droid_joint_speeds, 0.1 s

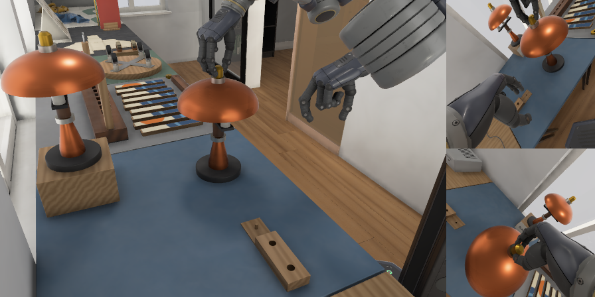R joints 16 55 -62 79 50 -69 -2, 552 25 1077, -1 0 -100, 65 76 0, 17, tips 15 31 124, 24 64 125, 6 63 126, -9 40 58, -21 40 53. L joints 45 66 -133 137 9 -100 115, 295 142 1033, 0 0 -100, -98 -20 0, 55, tips 15 -12 124, 24 -82 126, 6 -82 126, -10 -40 66, -22 -39 59. Torso joints 751. Base. Camera 379 851 1348, 16 -85 -51, -98 -19 0

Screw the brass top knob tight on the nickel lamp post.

[-0.43, -0.14, 0.02, 0.22, -1.49, -0.71, 2.33, 0.97, 0.000, 0.000, 0.000, 0.000, 0.000, 0.000, 0.000, 0.000, 0.000, 0.000, 0.000, 0.000, 0.000, 0.000, 0.000, 0.00, 0.00, 0.00, 0.00, 0.00, 0.00, 0.00, 0.42, 0.000, 0.000, 0.000, 0.000, 0.000, 0.000, 0.000, 0.000, 0.000, 0.000, 0.000, 0.000, 0.000, 0.000, 0.000, 0.000, 0.000, 0.000, 0.00]
